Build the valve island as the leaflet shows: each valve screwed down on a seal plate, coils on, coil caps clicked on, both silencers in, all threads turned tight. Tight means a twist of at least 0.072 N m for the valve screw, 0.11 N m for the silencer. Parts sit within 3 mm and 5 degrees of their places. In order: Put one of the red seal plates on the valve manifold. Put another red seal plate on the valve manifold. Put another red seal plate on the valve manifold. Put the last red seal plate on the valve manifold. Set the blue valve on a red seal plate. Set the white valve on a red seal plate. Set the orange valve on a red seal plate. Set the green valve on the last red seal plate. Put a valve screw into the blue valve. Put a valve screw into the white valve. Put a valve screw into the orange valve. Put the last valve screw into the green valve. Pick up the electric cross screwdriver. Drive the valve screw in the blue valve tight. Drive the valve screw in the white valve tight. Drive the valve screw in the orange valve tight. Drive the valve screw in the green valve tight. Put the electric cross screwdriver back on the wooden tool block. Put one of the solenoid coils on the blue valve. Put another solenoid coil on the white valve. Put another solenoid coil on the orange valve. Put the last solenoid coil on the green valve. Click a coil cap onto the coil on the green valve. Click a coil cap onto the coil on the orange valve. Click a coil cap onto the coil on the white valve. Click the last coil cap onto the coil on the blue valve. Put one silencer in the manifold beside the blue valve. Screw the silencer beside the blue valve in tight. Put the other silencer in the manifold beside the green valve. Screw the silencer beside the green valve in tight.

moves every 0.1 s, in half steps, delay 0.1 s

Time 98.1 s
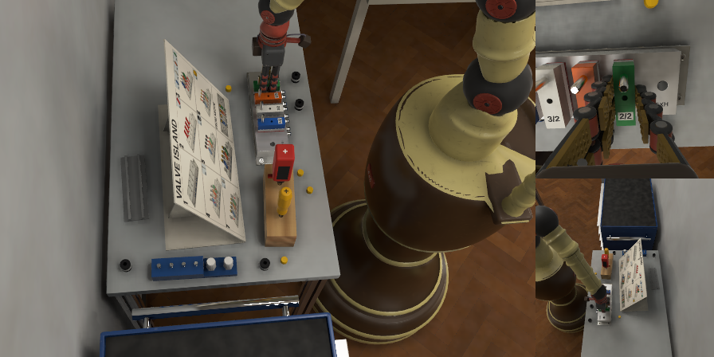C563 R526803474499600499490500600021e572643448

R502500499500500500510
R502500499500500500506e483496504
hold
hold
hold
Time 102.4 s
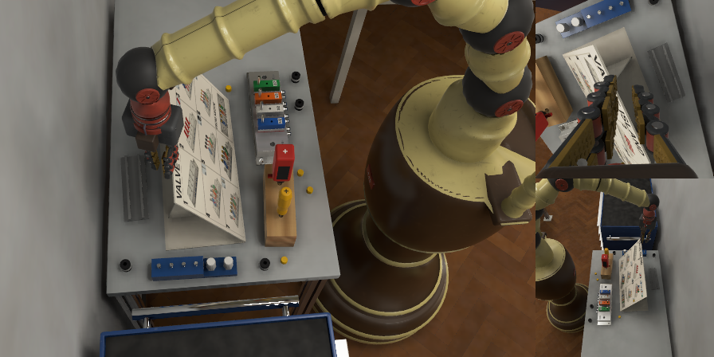C563 R469742374500600501402500520017e565633396

R481542404497468500500
R485562422498474501500
R490580441497480503500
R496598470
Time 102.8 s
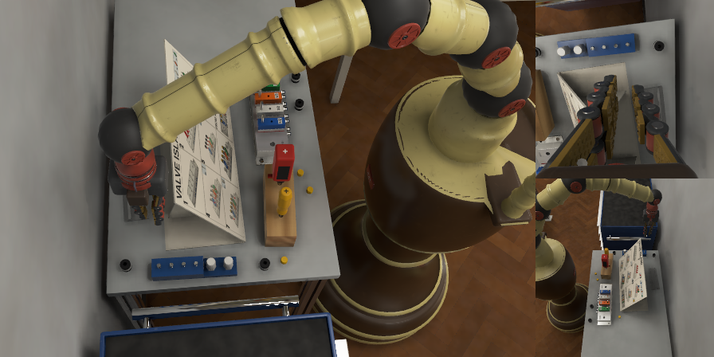C563 R465752353501600501400501497017e557643386

R499606493
R502610506498500501500
R502610506
R504610505
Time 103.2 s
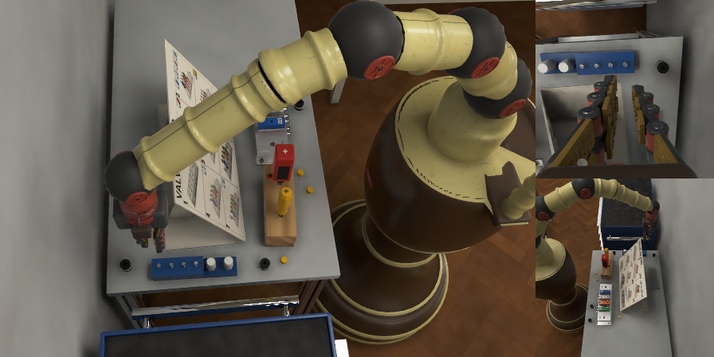C563 R464774349501600500400501491017e551653382

R504604505
R502584506
R502560506
R502530506
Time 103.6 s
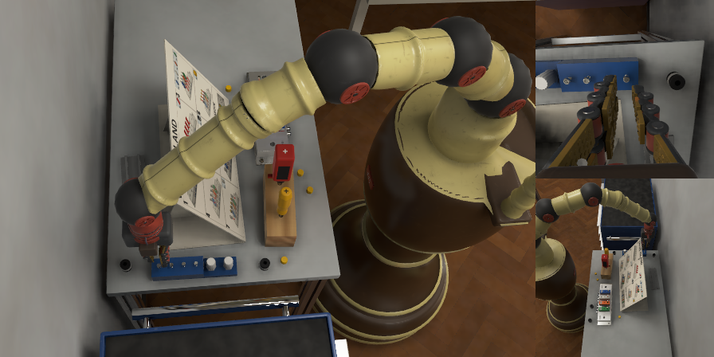C563 R464797349500600500400500491017e544667379

hold
hold
hold
hold
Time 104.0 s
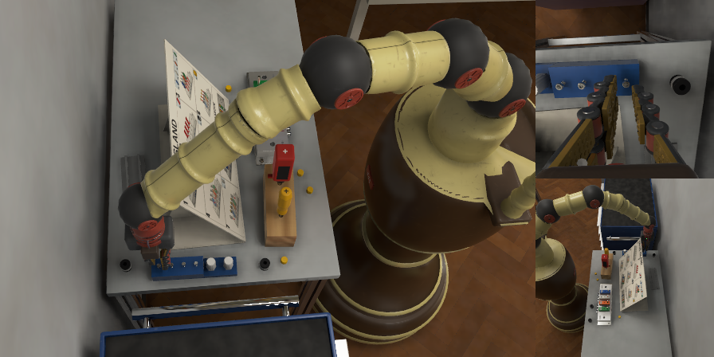C563 R464800349500600500400500492017e544667379

hold
R501496504
R499496506
R501496504
hold
